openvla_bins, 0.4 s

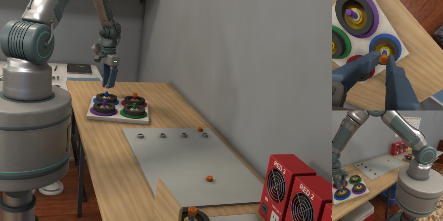R -270 -117 1960, -11 93 34, -63 -33 70, 20. Base. Camera 676, 11 -94 -33

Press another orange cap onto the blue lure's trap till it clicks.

126 139 131 128 128 128 0 128 128 128
